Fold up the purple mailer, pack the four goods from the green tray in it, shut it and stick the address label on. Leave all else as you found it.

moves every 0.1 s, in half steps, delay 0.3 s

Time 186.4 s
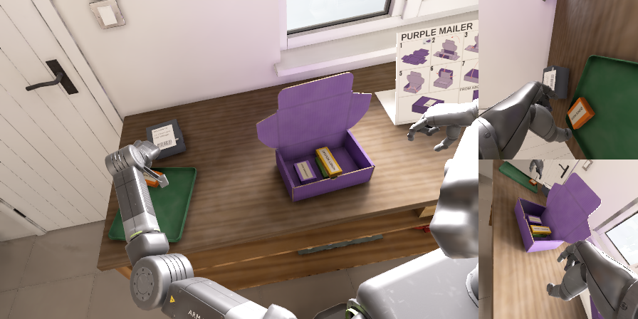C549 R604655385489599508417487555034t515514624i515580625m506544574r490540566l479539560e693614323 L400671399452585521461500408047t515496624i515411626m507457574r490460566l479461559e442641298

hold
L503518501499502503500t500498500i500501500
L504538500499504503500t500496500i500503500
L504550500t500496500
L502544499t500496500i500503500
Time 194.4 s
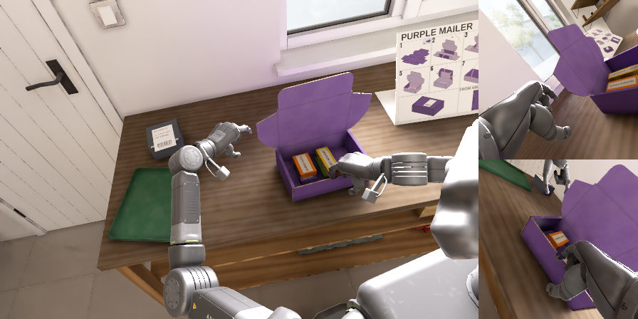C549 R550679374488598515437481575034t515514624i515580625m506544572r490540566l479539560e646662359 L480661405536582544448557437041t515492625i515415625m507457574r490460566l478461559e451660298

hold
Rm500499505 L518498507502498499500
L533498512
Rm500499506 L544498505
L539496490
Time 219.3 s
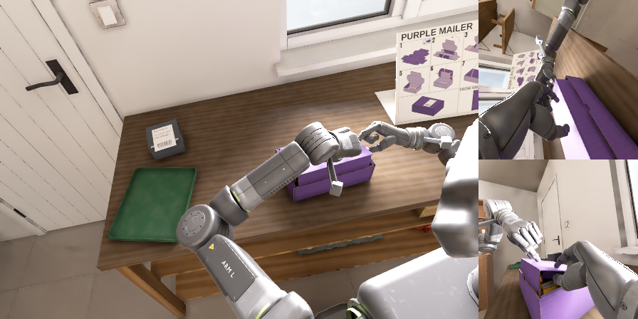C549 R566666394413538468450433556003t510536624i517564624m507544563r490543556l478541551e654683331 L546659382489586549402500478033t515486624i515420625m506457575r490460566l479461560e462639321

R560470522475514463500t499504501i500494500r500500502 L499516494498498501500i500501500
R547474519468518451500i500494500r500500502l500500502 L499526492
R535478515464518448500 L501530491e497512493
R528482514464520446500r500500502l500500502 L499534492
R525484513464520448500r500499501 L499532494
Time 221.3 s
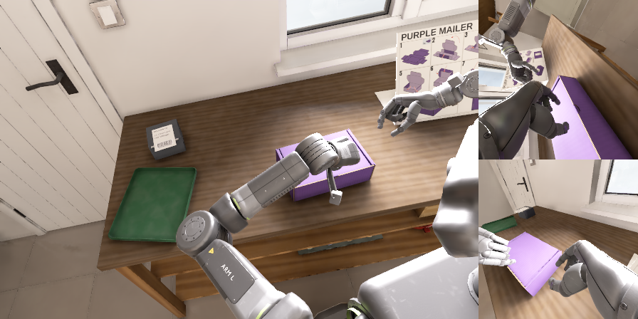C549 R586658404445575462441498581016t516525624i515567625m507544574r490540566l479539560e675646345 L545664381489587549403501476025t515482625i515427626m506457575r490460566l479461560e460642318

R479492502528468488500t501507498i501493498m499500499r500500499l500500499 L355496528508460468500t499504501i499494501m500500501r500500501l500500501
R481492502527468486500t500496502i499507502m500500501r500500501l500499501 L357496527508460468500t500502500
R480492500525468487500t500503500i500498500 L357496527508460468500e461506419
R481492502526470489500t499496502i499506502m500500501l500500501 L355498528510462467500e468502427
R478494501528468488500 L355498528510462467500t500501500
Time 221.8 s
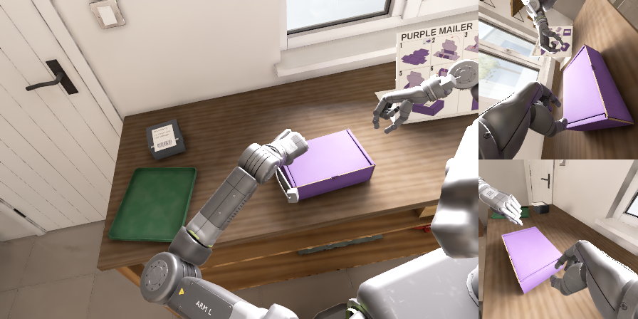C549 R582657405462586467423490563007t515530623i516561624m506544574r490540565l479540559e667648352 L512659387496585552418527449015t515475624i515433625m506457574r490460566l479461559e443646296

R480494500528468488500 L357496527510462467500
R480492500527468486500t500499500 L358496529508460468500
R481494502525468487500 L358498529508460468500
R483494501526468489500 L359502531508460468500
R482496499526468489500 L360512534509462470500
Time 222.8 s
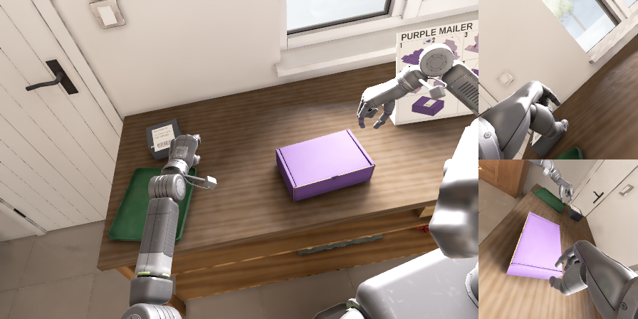C549 R574655407492600498401493508011t515528625i515565626m506544574r490540566l478539560e653645364 L442661403504577564490564424020t515478624i515429625m506457574r490460567l478461560e437650277

R495496498511484495500 L439520524505482487500
L471508513
R501498497502498499500 L495500504
hold
hold
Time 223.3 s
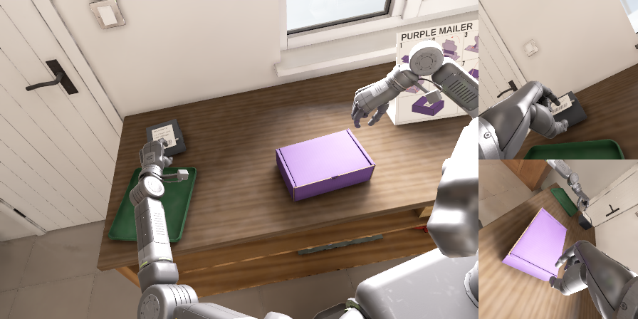C549 R571655408499599513401500488011t515528625i515565626m506544574r490540566l478539560e649643367 L415670412503573569521567429020t515478624i515429625m506457574r490460567l478461560e442655288

hold
hold
R502498499 L504496498
R504498498 L506496499
R506498498
hold
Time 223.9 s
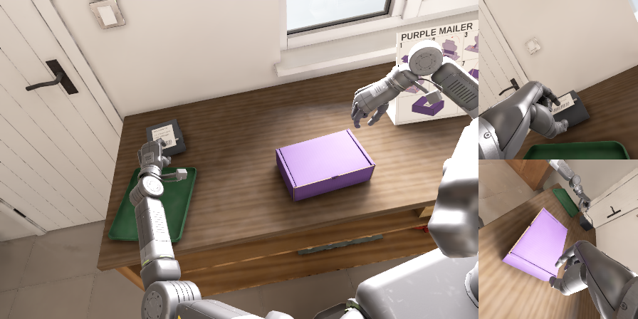C549 R571655408499599514401501487011t515528625i515565626m506544574r490540566l478539560e649643367 L414670413502572569522567429020t515478624i515429625m506457574r490460567l478461560e443655289

hold
hold
L498502512t500496500i500505500
L497508528499500498500t500495500
L492508543i500505500
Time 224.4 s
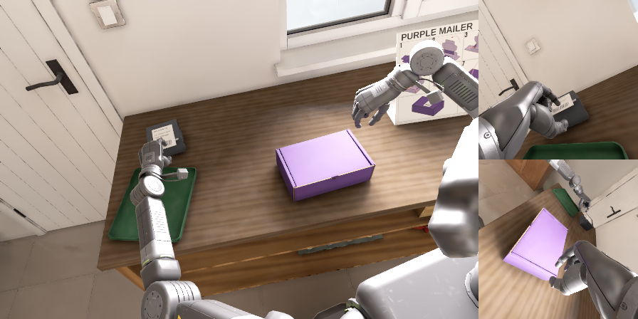C549 R572655408499599514401501487011t515528625i515565626m506544574r490540566l478539560e649643366 L415670413502572569522567429020t515478624i515429625m506457574r490460567l478461560e443655289

L489506546t500496500i500506500
L491502539t500496500i500505500
L494500527i500506500
L498492512t500496500i501506500
L500488500t500496500i501506500
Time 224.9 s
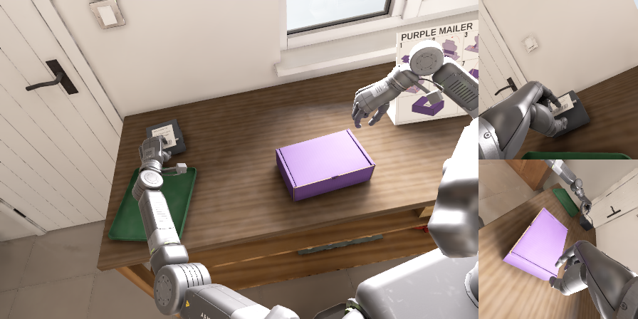C549 R571655408499599514401501487011t515528625i515565626m506544574r490540566l478539560e649643366 L413672420503572569522567429013t515473624i515434626m506457574r490460567l478461560e449654300

L502484495t500496500i501506500
L501486493t500496500i501506500
L502488495t500496500i501506500
L503490497t500496500
L503490497t500496500
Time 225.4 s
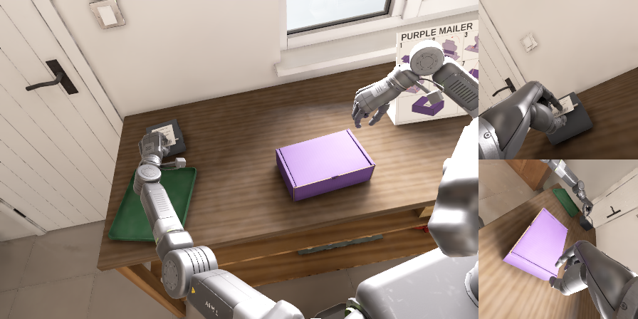C549 R572655408499599514401501487011t515528625i515565626m506544574r490540566l478539560e649643366 L412671424502573569522567429002t515467624i516443626m506457574r490460567l478461560e451652305

L501490497
L501480497t501493498i501509497m500500499r500500499l500500499
L501466497t501487495i502516494m500500497r500500497l501500497
L502448499t502481492i503521491
L501438502m500500497r500500497e486464502
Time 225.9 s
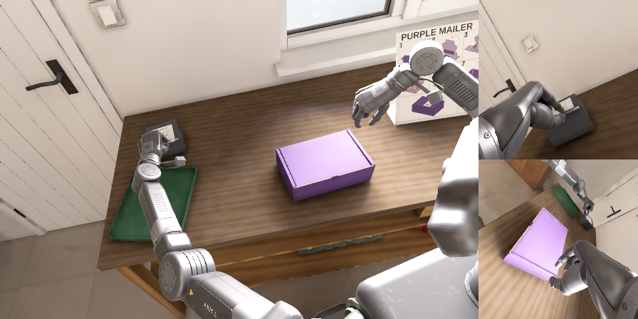C549 R572655408499599514401501487011t515528625i515565626m506544574r490540566l478539560e649643366 L412669423502573569522567429000t515463625i517448626m506457574r490460567l478461560e450651304

L500432504t503479492i504519491m500500497r500500497l501500497
L500438504m500500497r500500497
L501460502m500500497r500500497
Lm500500497r500500497l500500498
hold
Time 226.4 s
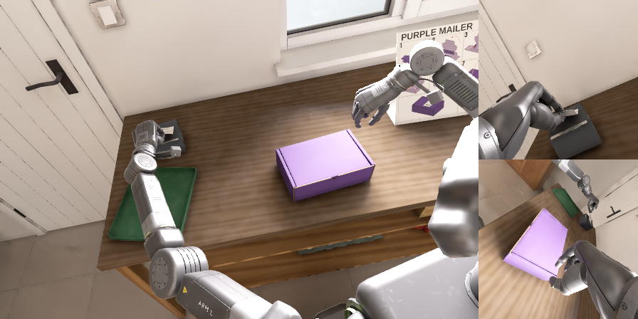C549 R572654408499599514401501487011t515528625i515565626m506544574r490540566l478539560e649643366 L412657424502572569522567429000t515462624i518452624m506457570r490460563l479461557e447645304

Lm500500497r500499497l500500498
hold
hold
L531488491m500499498r499499498l500499499
L561482485499498498500
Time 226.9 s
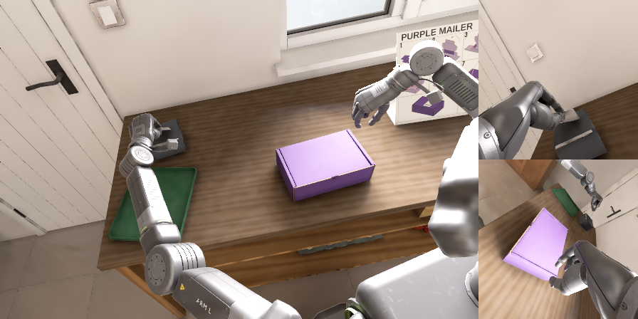C549 R571655408499599514401501487011t515528625i515565626m506544574r490540566l478539560e649643366 L412653425502573569522567429000t514461624i517452625m506457566r490460559l479461553e447643304

L585478479500498496500
L592478476
L601478476499498494500t504479492m500499499r500498499l500499499
L614478472499496494500
L624480470501496493500
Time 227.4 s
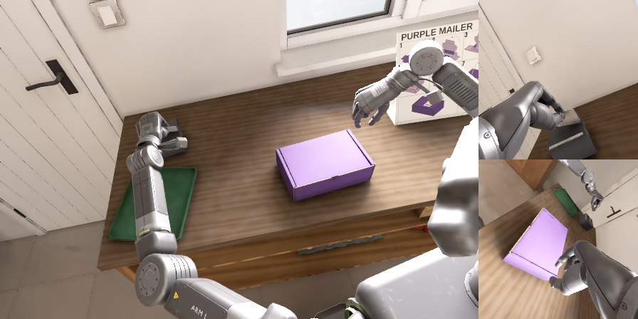C549 R571655408499599514401501487011t515528625i515565626m506544574r490540566l478539560e649643366 L421650423502573569524566429000t514461624i517452625m506456563r490459556l479460552e442643297

L632486467501496493500
L636492467501496493500
L636496467499496494500
L636496467499496494500
L636496467499496494500e547542528
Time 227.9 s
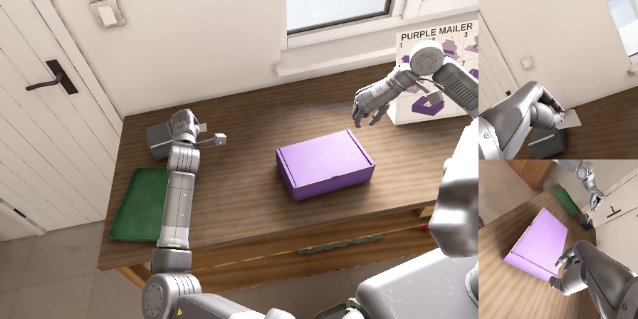C549 R572655408499599514401501487011t515528625i515565626m506544574r490540566l478539560e649643366 L449646416504572569529565430000t515461624i517452625m506455562r490457556l478459551e444654292

L636496467501496493500e553538532
L636498467499496494500
L638496467499496494500
L635498466499496494500
L634498466499498494500e580526544
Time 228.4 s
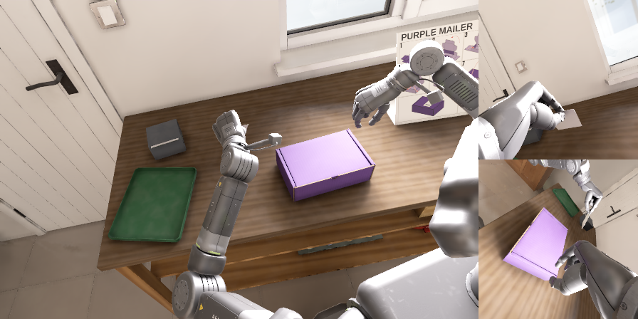C549 R572655408499599514401501487011t515528625i515565626m506544574r490540566l478539560e649643366 L482646409505572569535564431000t515461624i517452625m506455562r490457556l478459551e455666297

L634498466499498494500e581518546
L634498466499496494500e570498552
L632496467499496494500t505479491i504518491l500499500e574492551
L624496468501496493500e584496542
L610498472499498494500e585502531
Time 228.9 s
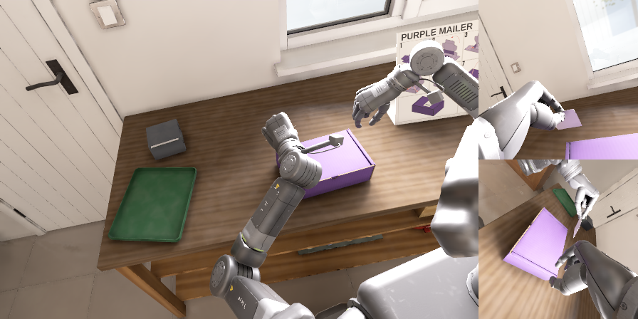C549 R572655408499599514401501487011t515528625i515565626m506544574r490540566l478539560e649643366 L516646401507572569541561432000t515461624i517452625m506455562r490457556l478459551e475674308

L582498478500498496500e569502523
L546496487e540500513
Le515500504
hold
hold
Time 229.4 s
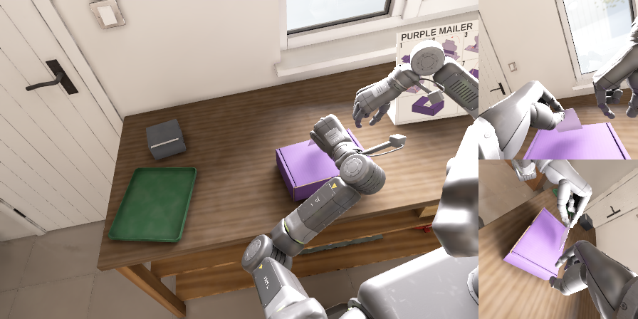C549 R572655408499599514401500487011t515528625i515565626m506544574r490540566l478539560e649643366 L544645395508571570546559434000t515460624i517451625m506455562r490457556l478458551e493673318

R499498498
hold
hold
L497500497
hold
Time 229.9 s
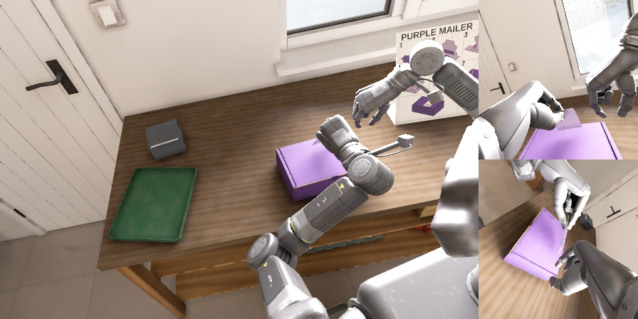C549 R572655408499599514401500487011t515528625i515565626m506544574r490540566l478539560e649643367 L546645394509571570546559434000t515460624i517451625m506455562r490457556l478458551e495673318

hold
L497498497
hold
hold
L503504516498504505500
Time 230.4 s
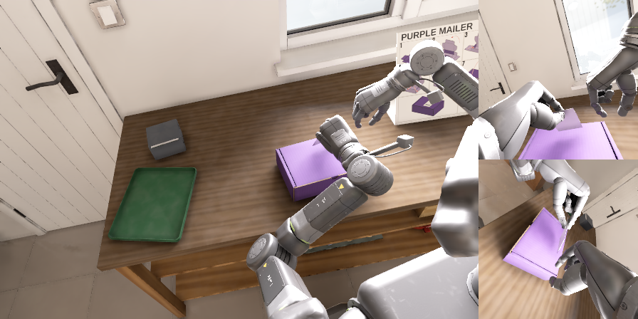C549 R572655408499599514401500487011t515528625i515565626m506544574r490540566l478539560e649643367 L546646394509571570546559434000t515460624i517451625m506455562r490457556l478458551e495674318

L505512531496508511500
L505522517498506510500
R497498497 L506528489
R482500495 L506532469
R462504492 L505532467e490520478
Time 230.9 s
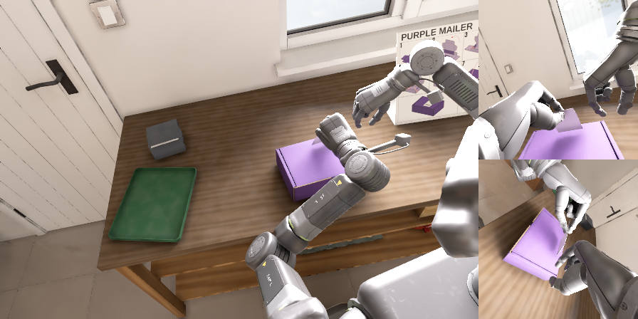C549 R572655408499599514401500487011t515528625i515565626m506544574r490540566l478539560e649643367 L547648398508573568541560431000t515460624i517451625m506455562r490457556l478458551e494673318

R440512491 L504536470
R424516489 L503536472
R415518489502500499500 L504538474
R413516490 L504536479
R419516489 L504534483500502500500
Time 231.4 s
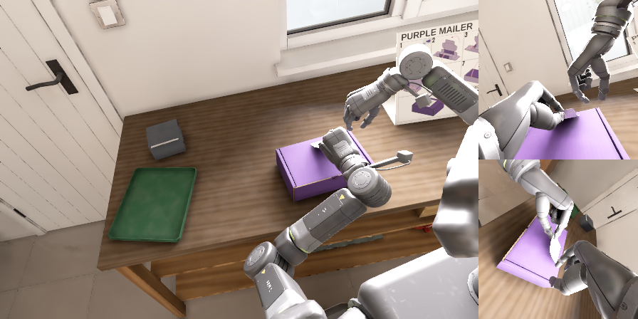C549 R564657407499599513401501487011t515528625i515565626m506544574r490540566l478539560e644644368 L548656392507573568541561432000t515460624i517451625m506455562r490457556l478458551e493677314

R432516490 L503526486
R457524492 L502514490
R483532496e497512497
R498536496
R501530497
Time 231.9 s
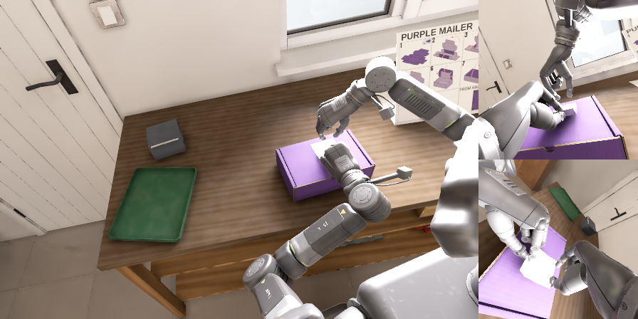C549 R545661405499599514401501487011t515528625i515565626m506544574r490540566l478539560e630646372 L549665388508573568540561431000t515460624i517451625m506455562r490457556l478458551e492682308

R499522498
R499516498
R499514498
R501516497
R502518499
